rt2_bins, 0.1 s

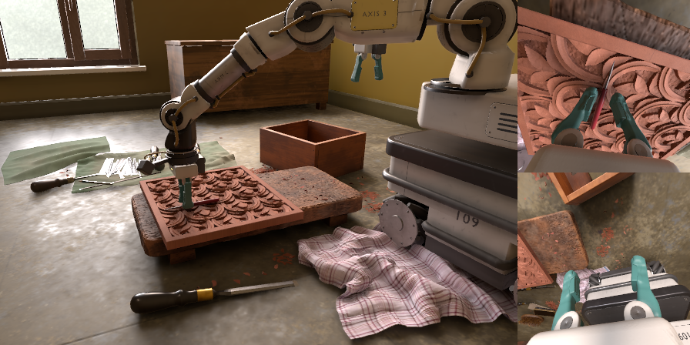R 441 42 347, 0 0 -100, 0 -100 0, 72. L 394 597 112, 0 0 -100, 100 -6 0, 19. Camera -360 810 457, 83 -44 -35, -47 -88 -1

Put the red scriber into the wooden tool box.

0 128 128 128 128 128 128 0 128 128 126 128 128 128 189
